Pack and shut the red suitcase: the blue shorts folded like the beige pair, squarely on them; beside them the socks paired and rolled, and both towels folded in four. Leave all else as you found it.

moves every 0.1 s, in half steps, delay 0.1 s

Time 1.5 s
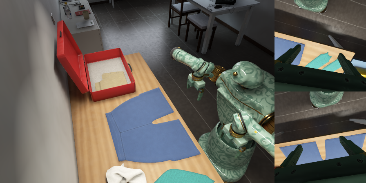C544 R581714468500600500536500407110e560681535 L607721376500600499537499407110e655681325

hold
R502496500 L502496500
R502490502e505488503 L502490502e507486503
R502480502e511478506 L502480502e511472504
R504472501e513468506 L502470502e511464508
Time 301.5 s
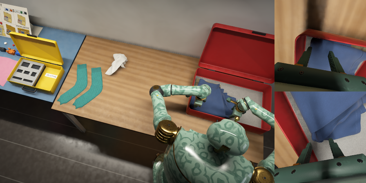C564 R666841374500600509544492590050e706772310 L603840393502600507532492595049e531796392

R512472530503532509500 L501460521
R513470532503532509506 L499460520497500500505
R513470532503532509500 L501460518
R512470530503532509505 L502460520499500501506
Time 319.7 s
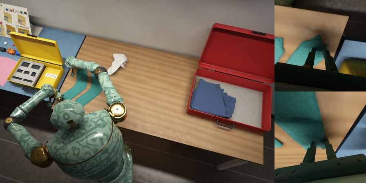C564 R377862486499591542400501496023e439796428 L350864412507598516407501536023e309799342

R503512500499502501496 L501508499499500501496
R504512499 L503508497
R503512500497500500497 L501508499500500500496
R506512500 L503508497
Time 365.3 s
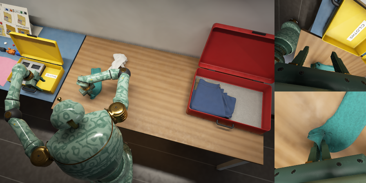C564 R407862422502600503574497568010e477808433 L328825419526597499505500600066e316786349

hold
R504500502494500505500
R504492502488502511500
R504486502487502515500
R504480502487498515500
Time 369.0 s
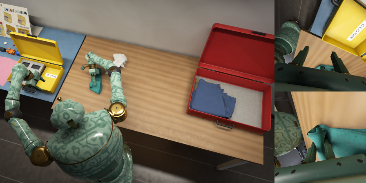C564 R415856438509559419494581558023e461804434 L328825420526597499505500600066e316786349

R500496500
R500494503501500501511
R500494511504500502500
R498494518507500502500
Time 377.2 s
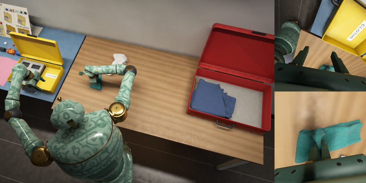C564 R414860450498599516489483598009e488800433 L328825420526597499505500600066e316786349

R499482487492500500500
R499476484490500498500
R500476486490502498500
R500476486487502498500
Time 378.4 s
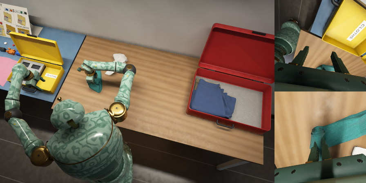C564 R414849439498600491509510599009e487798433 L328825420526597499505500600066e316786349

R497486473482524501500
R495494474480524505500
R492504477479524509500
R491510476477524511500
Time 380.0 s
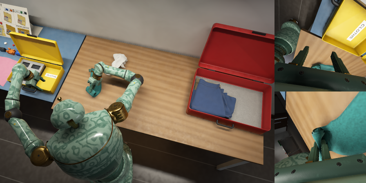C564 R408856423454570445544572554009e500818425 L328825420526597499505500600066e316786349

R500504497496502504500
R500500497499500501500
hold
R500498500
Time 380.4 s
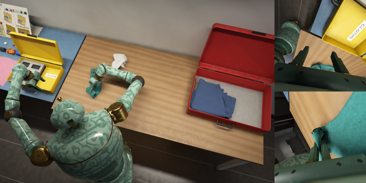C564 R408857423450564442542577549009e501820424 L328825420526597499505500600066e316786349

R500498500500500500514
R500496497
R499496496
R499494499499500501497
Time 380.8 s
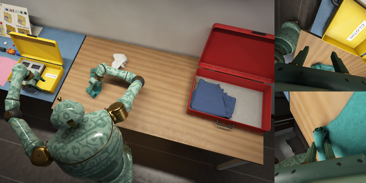C564 R408857423450564442542577549023e501820424 L328825420526597499505500600066e316786349

R499494499500500500508
R503492503503500497500
R508490506504500496514
R511490509506500495500
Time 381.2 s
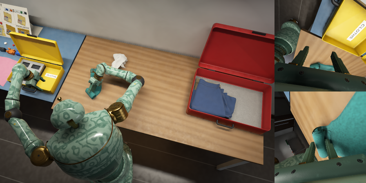C564 R408856423450565443543576549039e501820424 L328825420526597499505500600066e316786349

R510490510506500495509
R510490510506500495500
R510490510506500495505
R507486507513500490500
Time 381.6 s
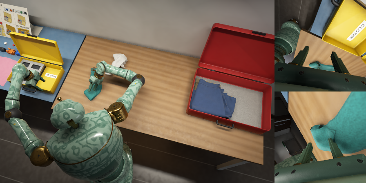C564 R410854425453570446546572552053e502817425 L328825420526597499505500600066e316786349

R505482506517500486506
R504478504520500484500
R505478506519500482505
R505478506519498482500
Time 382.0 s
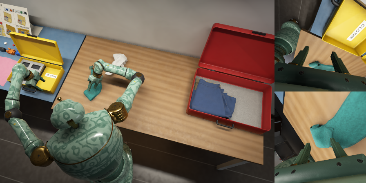C564 R411850427461580455552560561064e501813426 L328825420526597499505500600066e316786349

R504480504520498481500
R503488500523500481500
R499496496525500479500
R497500494525500479500
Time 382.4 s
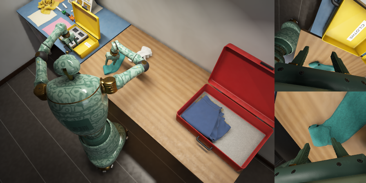C559 R415865544461591486586541531064e491826504 L338843578522597486553500585066e293804523

R495500496510500469504
R497500497510500469500
R497500497511498470497
R495500496512498468500
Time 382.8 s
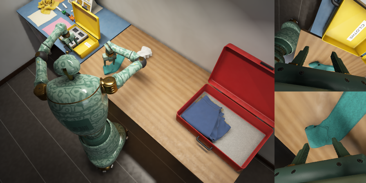C559 R414865544483598494592518533067e486822509 L338843578522597486553500585066e293804523

R495498496512500468500
R497498497510500469500
R497498497510500469500
R495496496511500470500
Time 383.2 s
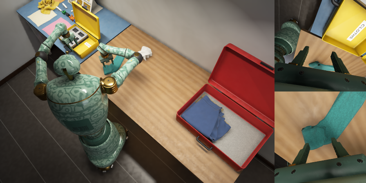C559 R413865543506600502594494534065e479816516 L338843578522597486553500585066e293804523

R494496498511500470504
R497496497510500469500
R497494497510500468500
R495494496512498468500e442452526
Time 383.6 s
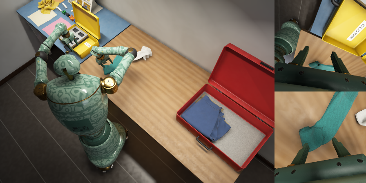C559 R412865543528595510590470532069e469810523 L338843578522597486553500585066e293804523

R495494496511498472500e441448521
R499496497505500483500
R500498500502500494503
R500498500
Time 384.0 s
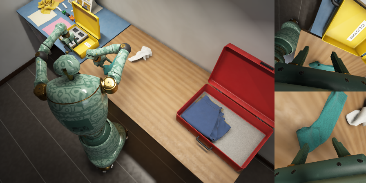C559 R411864543544588516583453530069e458801527 L338843578522597486553500585066e293804523

R501498498500500500495
hold
hold
hold
R485506495498504506492
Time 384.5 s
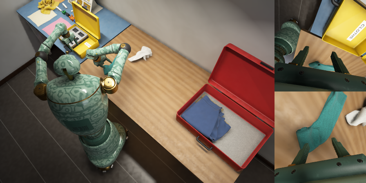C559 R411864543544588516583453530067e458801527 L338843578522597486553500585066e293804523

R469512490497510510485
R463512491496512511500
R463512491496510511493
R466514489496510513500
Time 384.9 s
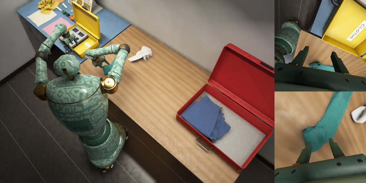C559 R406866541540591512587459526052e456804528 L338843578522597486553500585066e293804523

R468514490498510512500
R477516493500506508500
R489518496
R496520499
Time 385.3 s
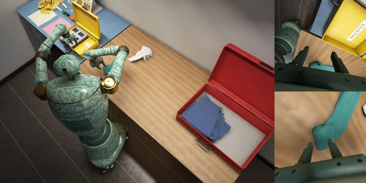C559 R400869540533594508592466521045e453810529 L338843578522597486553500585066e293804523

R499522497
R499522497
R496520499500500500500
R496520499
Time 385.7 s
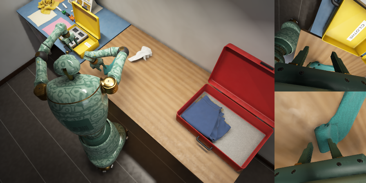C559 R399874540533594508592466521045e453813529 L338843578522597486553500585066e293804523

R497520497
R497520497
R497520497
hold
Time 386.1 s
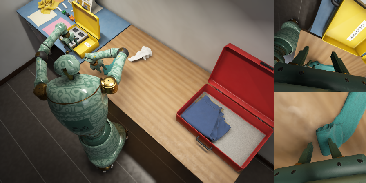C559 R398879539533594508592466521045e452816529 L338843578522597486553500585066e293804523

R500510500
hold
hold
R503510499500500500496
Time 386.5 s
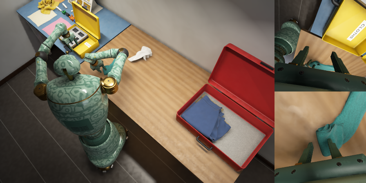C559 R398879539532594508592467521043e452816529 L339843578522597486553500585066e294804523

R504512499500500500491
R508512500
R508510502501500498496
R510510503
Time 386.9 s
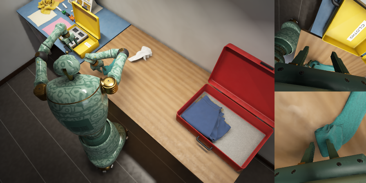C559 R398879539532594508592467521029e452817529 L338843578522597486553500585066e293804523

R510510503501500498495
R511510504
R512508502501500498495
R514510502
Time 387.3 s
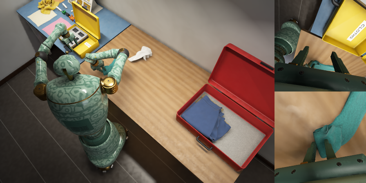C559 R399880540532594508592467521020e453817529 L338843578522597486553500585066e293804523

R512510502499500497494
R512510502
R510510501500500500494
R510510501
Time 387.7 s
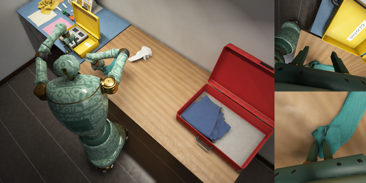C559 R401880540533594508592466521012e454816529 L338843578522597486553500585066e293804523

R508510500500500500496
R510512501
hold
R511514499
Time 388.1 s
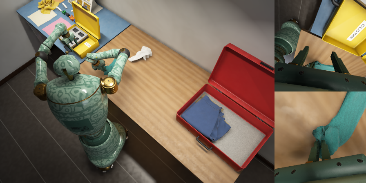C559 R402880540533594508592466521008e455816529 L338843578522597486553500585066e293804523

hold
R510514501
R508514500
hold
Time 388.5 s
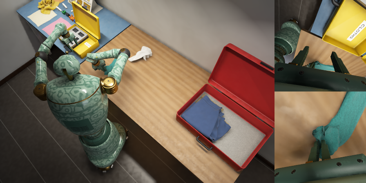C559 R402880540533594508592466521008e455816528 L338843578522597486553500585066e293804523

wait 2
R508506500497500510500
R510498501494500519500
R510492501495500524500
R506486500495500524500
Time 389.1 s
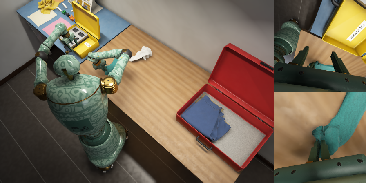C559 R403879541527596506594473522008e460817527 L338843578522597486553500585066e293804523

R504480499495502524500
R504480499495500524500
R508484500492496525500
R510488503492492527500
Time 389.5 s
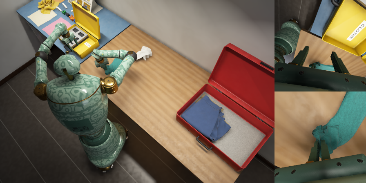C559 R404876541510599503597490523007e469819522 L338843578522597486553500585066e293804523

R511490504492490527500
R511490504492490527500
R510490503492492527500
R510490503492492527500
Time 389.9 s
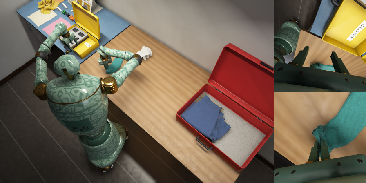C559 R407873542490599496595510529007e479822516 L338843578522597486553500585066e293804523

R512488502492490527500
R512488502492490527500
R511490504492490527500
R511490504492490525500
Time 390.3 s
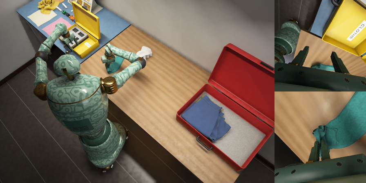C559 R409871542471595488589531535007e485825509 L338843578522597486553500585066e293804523

R506492502495494515500
R503496499
hold
hold
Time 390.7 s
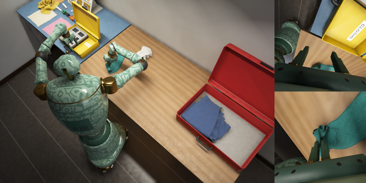C559 R411870543461591483583543537007e488826507 L338843578522597486553500585066e293804523

hold
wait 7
R508494502496494507500
R515488507492488512500
R518486508491484516500
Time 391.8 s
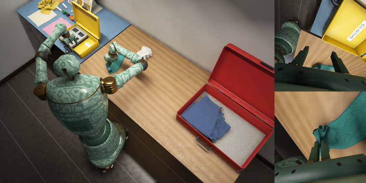C559 R412869543459589480580546539007e488826506 L338843578522597486553500585066e293804523

R518486508493484517500
R518486508493486515500
R518486508491486514500
R517496507489484513500
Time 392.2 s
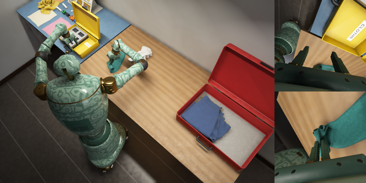C559 R416866545452582470569557544007e489825506 L338843578522597486553500585066e293804523

R516506509489484513500
R516510509489484513500
R516510509489484515500
R515510507487484515500
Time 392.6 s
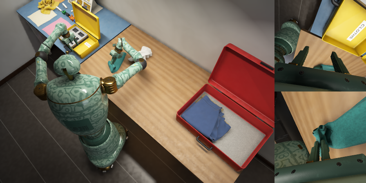C559 R419867548448574457557568547007e486826509 L338843578522597486553500585066e293804523

R515510507488486513500
R509512505491490510500
R505516504493492508500
R504518501494494506500
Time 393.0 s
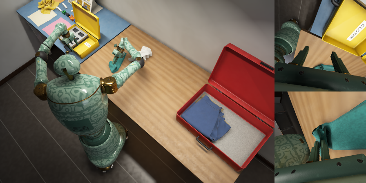C559 R421870549445565447546576545007e482827512 L338843578522597486553500585066e293804523

R502516501494494506500
R502516501492494506500
R502514501492494506500
R503508499496496505500
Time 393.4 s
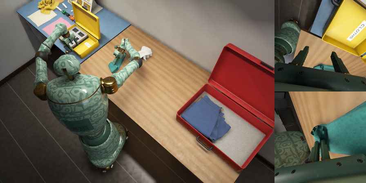C559 R422873550445558440540581543007e478828515 L338843578522597486553500585066e293804523

hold
R501500498
hold
hold
hold
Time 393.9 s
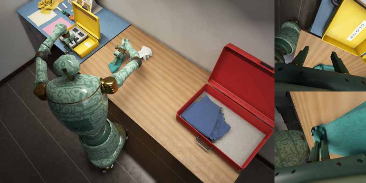C559 R422874550445557439538582542007e476829516 L338843578522597486553500585066e293804523

R502502501500496500500
R505506504501492498500
R506508506503490499500
R505506506503490499503
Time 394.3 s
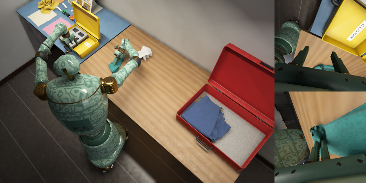C559 R423875550447558438537582544007e475828517 L338843578522597486553500585066e293804523

hold
R502498501501498498508
hold
R502496501500500500504
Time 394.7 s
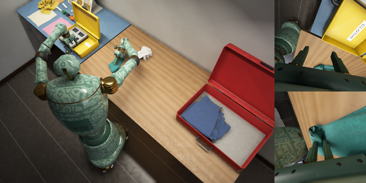C559 R423876551450558436536581546017e472828519 L338843578522597486553500585066e293804523

R505494506503500499500
R509494511505500497503
R510494514506500495500
R512494514506500495503
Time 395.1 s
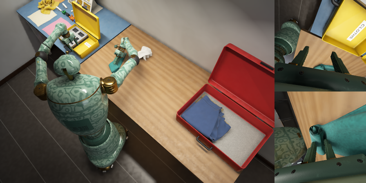C559 R425875553450560437537580548024e472826519 L338843578522597486553500585066e293804523

R513494512506500495500
R511492512506500495508
R508484509514500490500
R505476506522500482507
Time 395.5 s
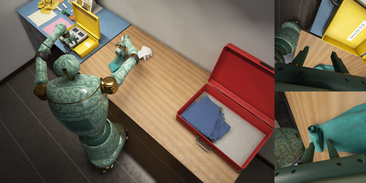C559 R427873556453565440540576551035e472824520 L338843578522597486553500585066e293804523

R503470503527500479500
R503468505527500479507
R505470506526500479500
R503472503526500479500
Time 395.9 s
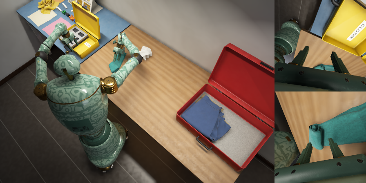C559 R428867557464582455550557565049e478819517 L338843578522597486553500585066e293804523

R494482494526502479500
R488492486524506478500
R484498483521508479500
R483498482521508479500
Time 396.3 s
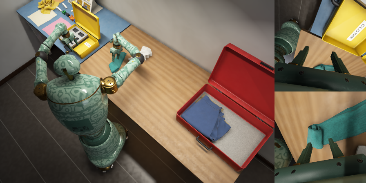C559 R427865556478593472560536571049e482816514 L338843578522597486553500585066e293804523

R483498482524506478500
R483496482524506478500
R484496483523508480500
R484496483521508479500
